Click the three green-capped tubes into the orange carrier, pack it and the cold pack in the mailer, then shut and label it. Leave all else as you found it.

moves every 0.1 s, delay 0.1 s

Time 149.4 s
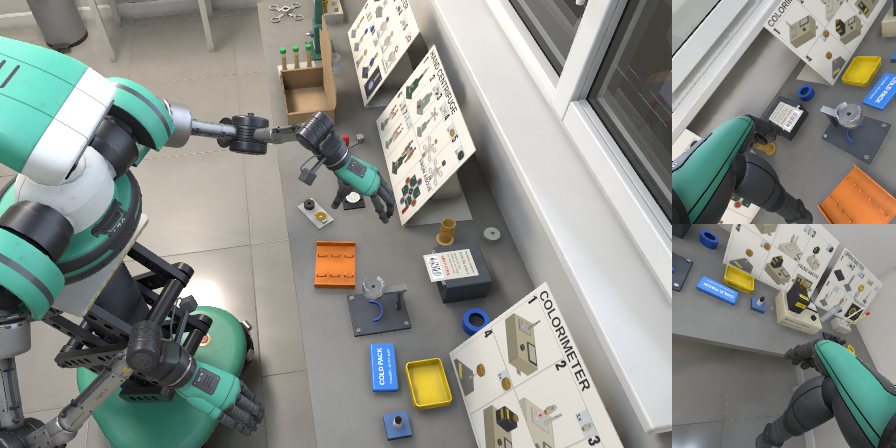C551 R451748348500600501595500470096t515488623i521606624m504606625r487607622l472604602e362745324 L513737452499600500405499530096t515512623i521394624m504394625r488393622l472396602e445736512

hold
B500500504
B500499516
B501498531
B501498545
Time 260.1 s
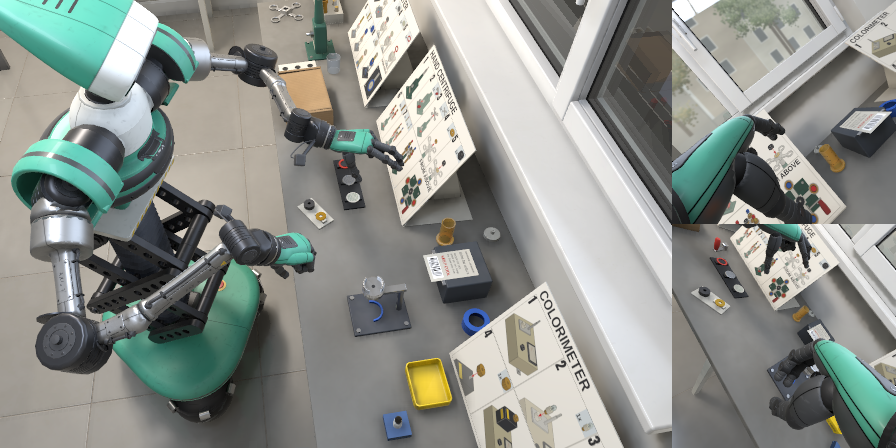C551 R477742417500600500579500561020t515529624i524564625m506564625r490540566l478539560e388717360 L525744489556582488420558517096t515512623i524394624m506393626r491459566l479461560e445731576

hold
hold
hold
L505505489499502498500t500489501i500509501m500506499
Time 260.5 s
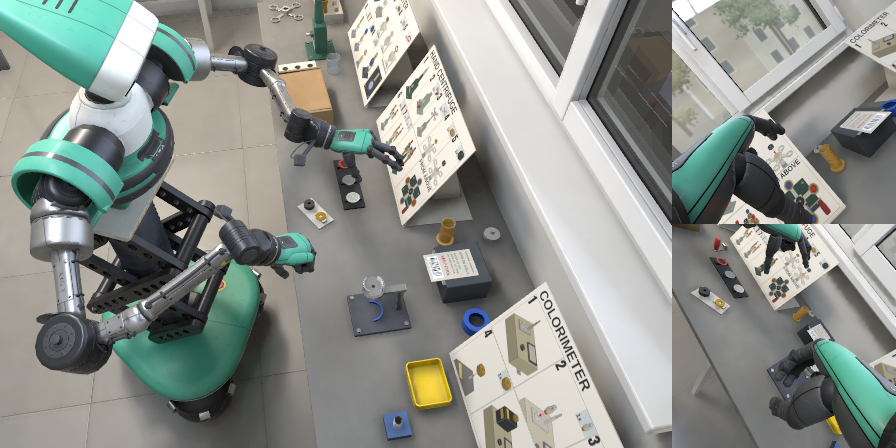C551 R477742417500600500579500561020t515529624i524564625m506564625r490540566l478539560e388717360 L525744489556582488420558517096t515512623i524394624m506393626r491459566l479461560e445731576

L510512478499503496500t500483501i500514501m500511499
L515518469498504494500t500483501i500514500m500511499
L518521463497506492500t500486501i500512500m500512500
L518522460497506492500t500487500i500512500m500513500
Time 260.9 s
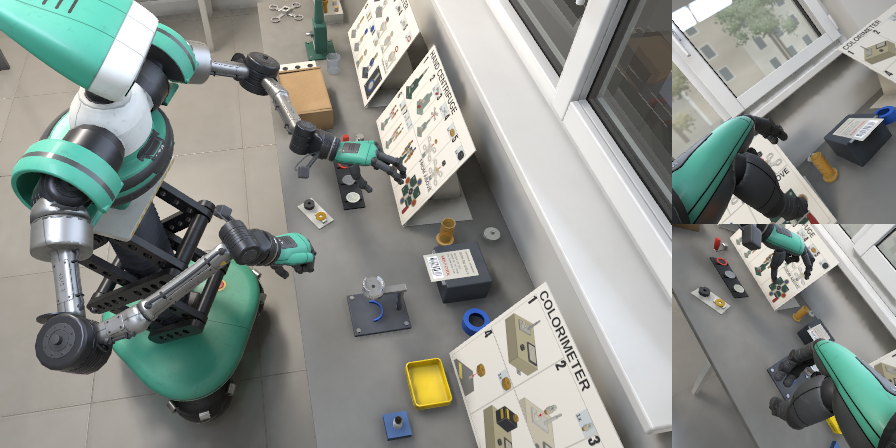C551 R477742417500600500579500561020t515529624i524564625m506564625r490540566l478539560e388717360 L529749480560578484424562519077t515497624i524408625m506403625r491459566l479461560e446735570

L518522459497506492500t500488500i500513500m500513500e505514465
L518522459497506491500t500490500i500512500m500512500e504512463
L518520462498506491500t500491500i500512500m500512500
L514517469498505494500t500491500i500511500m500511500
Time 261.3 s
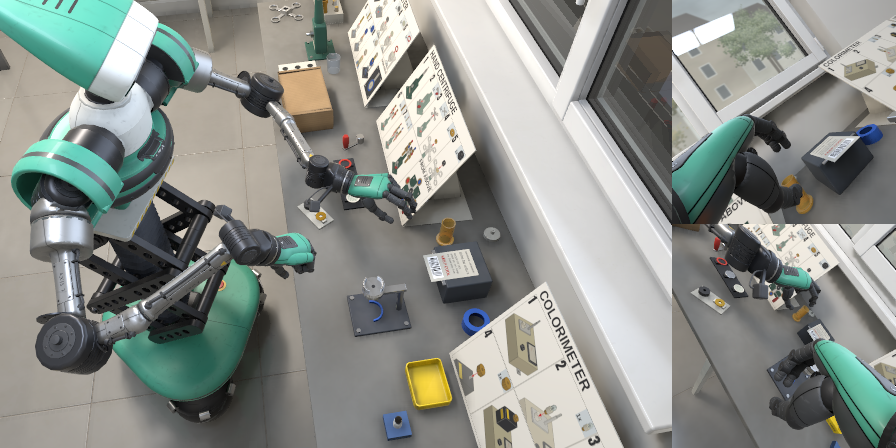C551 R477742417500600500579500561020t515529624i524564625m506564625r490540566l478539560e388717360 L538758463567570476434572523047t515483624i524423625m506419625r491459566l479461560e449741555

L510512478498504496500t500492500i500505500m500511500
L506506488499502497500t500498500i500503500m500504500
Lt500498500m500504500
Lt500498500i500503500m500501500r500500499l500500499
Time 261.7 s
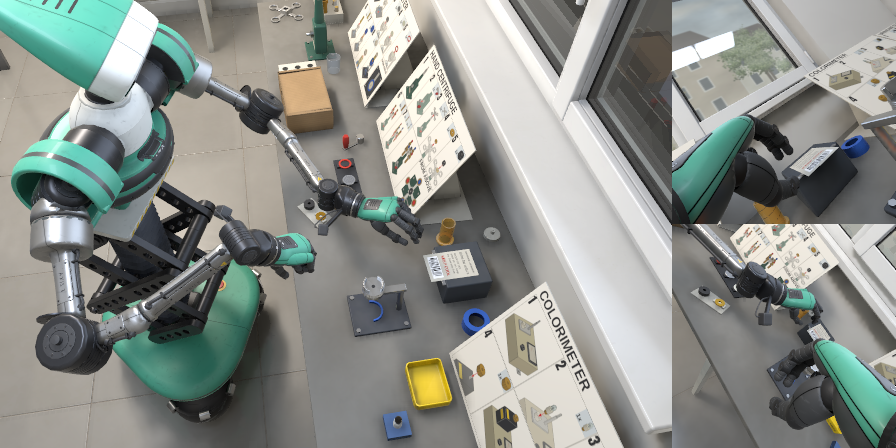C551 R477742417500600500579500561020t515529624i524564625m506564625r490540566l478539560e388717360 L543764453570565471440576525027t515474624i524432625m506431625r491459566l479461560e449744544

Lt500499500i500501500r499500500
Lt500497500i500502500m500501500
Lt500499500i500499500
L501505498t501500500l500500501
L505513494t500501500
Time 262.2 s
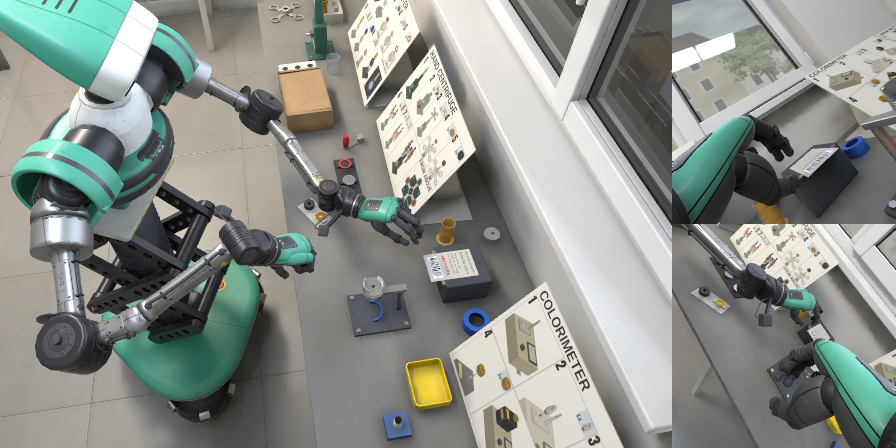C551 R477742417500600500579500561020t515529624i524564625m506564625r490540566l478539560e388717360 L543764452571564470441576525023t515472624i524435625m506433625r490460566l479461559e449744544

L508518491
L509519489500501500500
L511516489
L514508491
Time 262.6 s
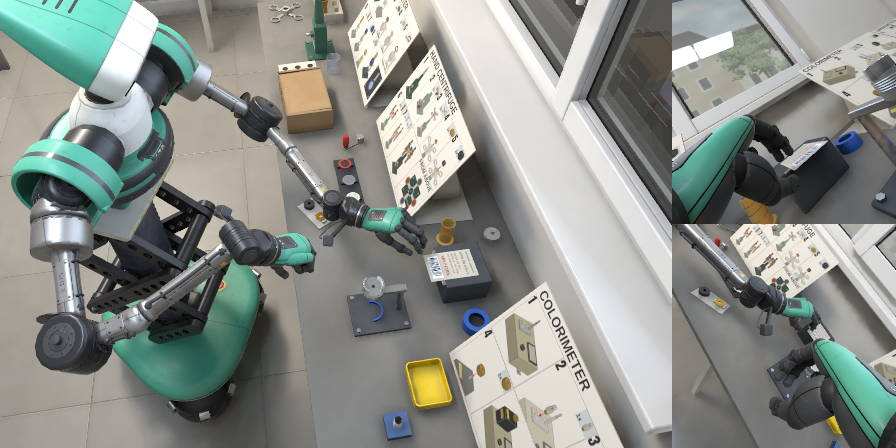C551 R477742417500600500579500561020t515529624i524564625m506564625r490540566l478539560e388717360 L546771449570565470441576525024t515473624i524433625m506433625r490460566l478461560e448745537

L515502492
L515500493
L511500495
hold
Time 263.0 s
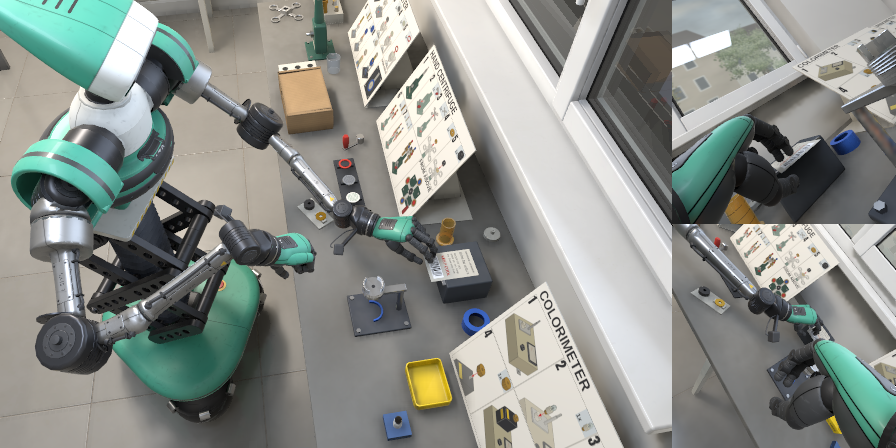C551 R477742417500600500579500561020t515529624i524564625m506564625r490540566l478539560e388717360 L553773446570564470441576525024t515473624i524433625m506433625r490460566l478461560e449743528

hold
L500499500
hold
hold
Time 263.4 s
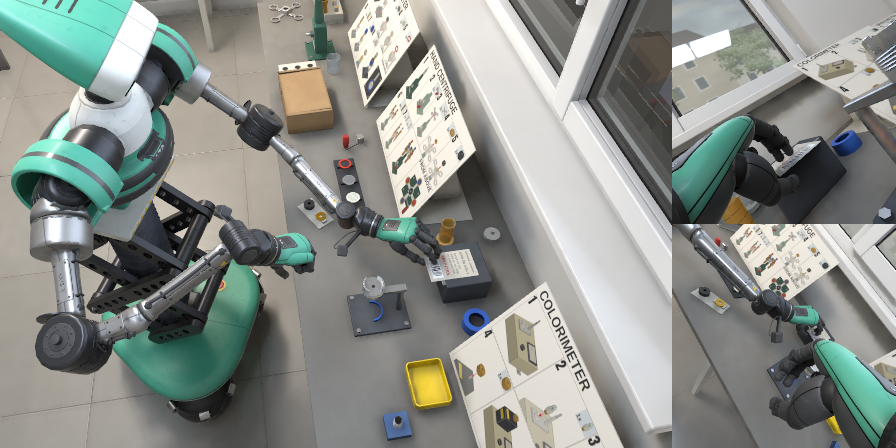C551 R477742417500600500579500561020t515529624i524564625m506564625r490540566l478539560e388717360 L554773445570564470441577525024t515473624i524433625m506433625r490460566l478461560e450742526

Lt500495500i500505500m500504500
hold
Lt500495500i500505500m500504500
Lt500495500i500506500m500504500
Lt500496500i500505500m500504500
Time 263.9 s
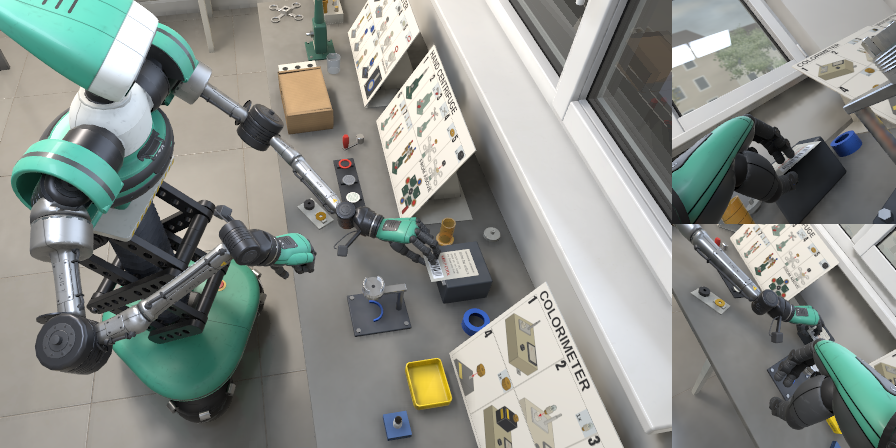C551 R477742417500600500579500561020t515529624i524564625m506564625r490540566l478539560e388717360 L554773445570564470441577525016t515468624i524438625m506437625r490460566l478461560e450742526

Lt500496500i500506500m500504500
Lt500495500i500506500m500504500
Lt500495500i500506500m500504500
Lt500495500i499501499m501500500
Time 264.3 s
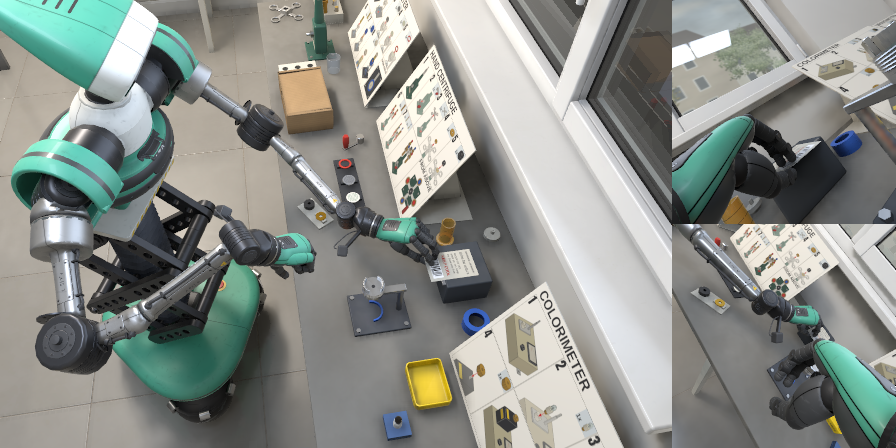C551 R477742417500600500579500561020t515529624i524564625m506564625r490540566l478539560e388717360 L554773445570564470441577525006t515464625i524444626m506441625r490460566l478461560e450742526

Lt500497499i499503499m500502499
Lt500493497i499504498m500504498r500500498l501500498
Lt501492496i499506498m499506497r500500497l501500497
L500497500t501491497
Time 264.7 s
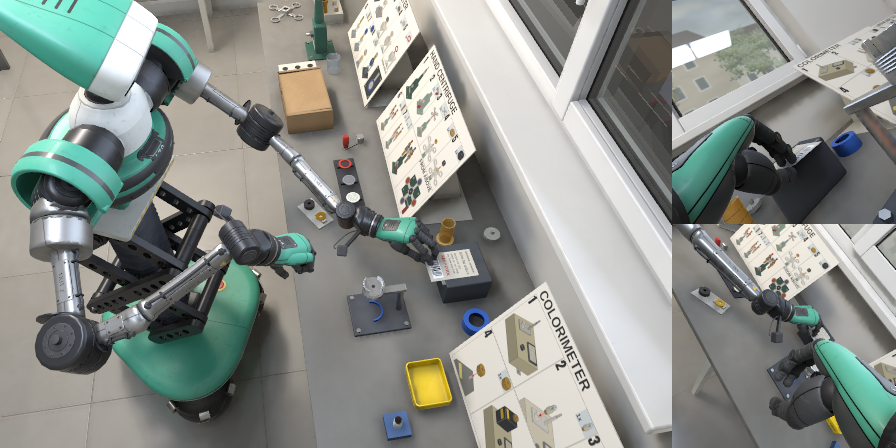C551 R477742417500600500579500561020t515529624i524564625m506564625r490540566l478539560e388717360 L554773445571564470441577525004t515462625i524446626m507441626r490460566l478461560e450742526

L500490500t501493498r500500497l501500497
L500482500r500500497
L499475500l501499498e507494511
L499470501t501497499i499502499m500501500r500500497l500500498e509491513
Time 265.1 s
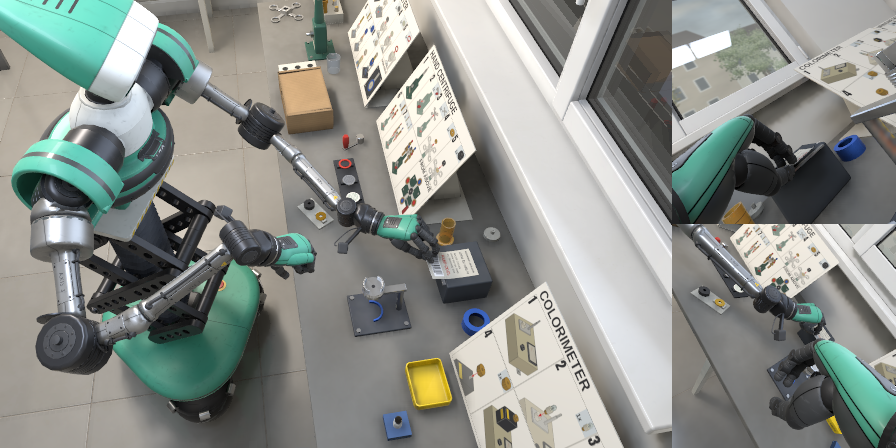C551 R477742417500600500579500561020t515529624i524564625m506564625r490540566l478539560e388717360 L554769445570564470441576525000t515459624i524448625m506444624r490460562l479461556e450741527

L499468501l500499498e508490512
L497466502499501500500r500499498
L492468504497501500500
L485472509493502501500
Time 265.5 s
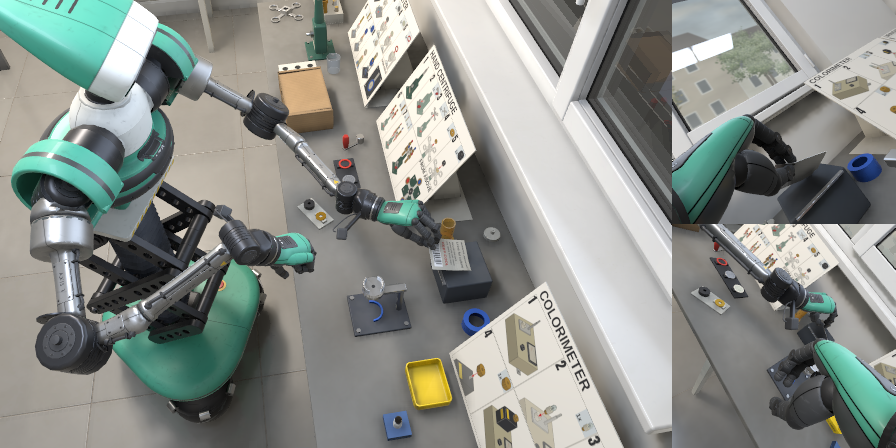C551 R477742417500600500579500561020t515529624i524564625m506564625r490540566l478539560e388717360 L553756445570564469441577525000t515459624i523448625m506444624r490460559l479460553e454738533

L475479514489504501500
L468483518487505501500t500497499m500502499r500499499e488513537
L463485520485505501500i500503499l500499499e483515538
L461486521483505501500t500496498e478516536
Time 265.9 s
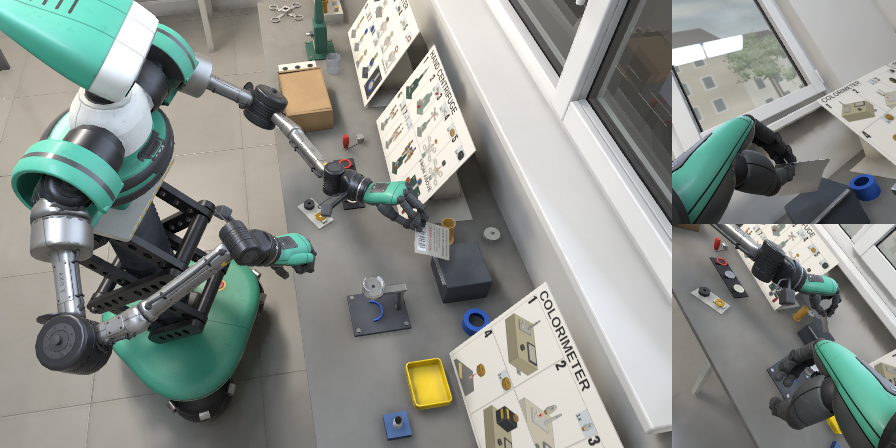C551 R477742417500600500579500562020t515529624i524564625m506564625r490540566l478539560e388717360 L543746450568560457441579517000t515459623i523448625m506444624r490459559l479460553e451741546

L460486521483505501500t500495498m500502499r500499498l500499499e475517533
L461486521483506501500l500499499e473516530
L461487520483506501500e470516527
L466488518485505501500l500500499e472514522
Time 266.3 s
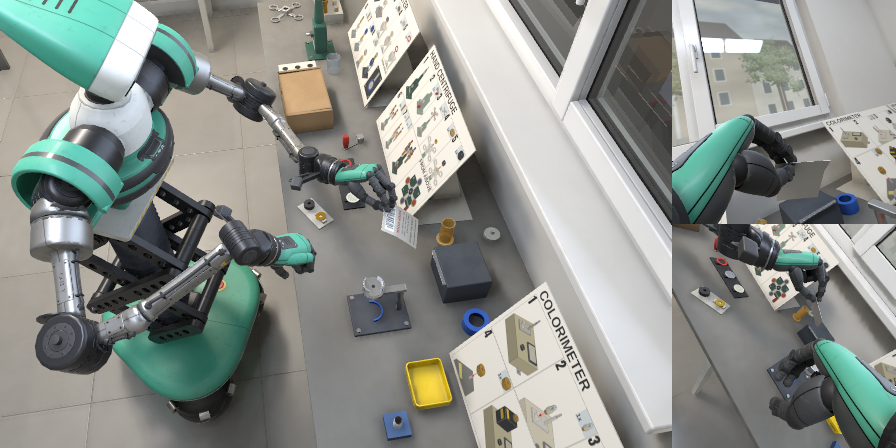C551 R477742417500600500579500561020t515529624i524564625m506564625r490540566l478539560e388717360 L526739457563548439441580502000t515459623i524448625m506445624r490458557l478458552e441748561

L473491514489504501500e477511516
L483495508493503500500e485507509
L494498503e493503503
L499500501e498501500
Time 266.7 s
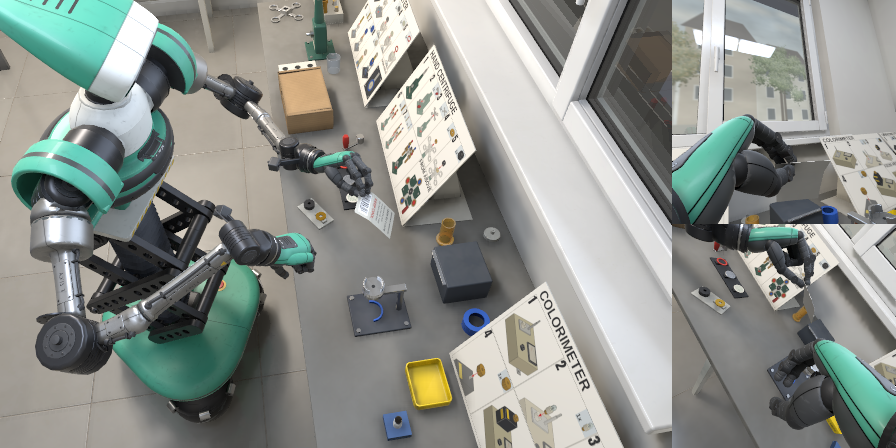C551 R477742417500600500579500561020t515529624i524564625m506564625r490540566l478539560e388717360 L513734463558537428440579492000t515459623i524448625m506445624r490458556l478458551e431752568

L500500500499500500500e499500499
hold
hold
hold
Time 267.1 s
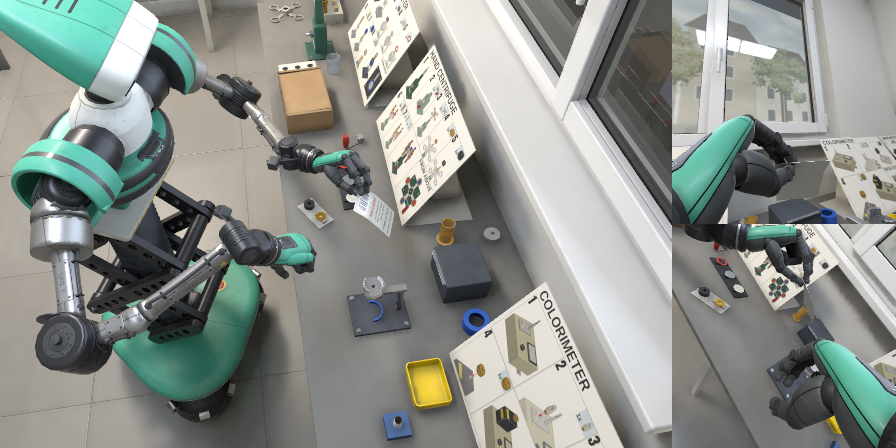C551 R477742417500600500579500561020t515529624i524564625m506564625r490540566l478539560e388716360 L513734463558536427440579491000t515459623i524448625m506445624r490458556l478458551e430752568

hold
L500500500
B499503502
B496508505
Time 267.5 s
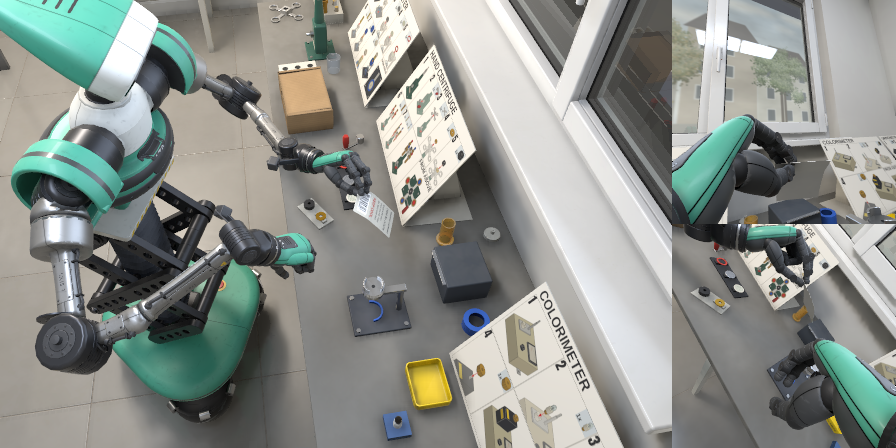C551 R477742417500600500579500562020t515529624i524564625m506564625r490540566l478539560e388716360 L513734463558536427440579491000t515459623i524448625m506445624r490458556l478458551e430752568

B492514508
B489520511
B487526514
B484531518
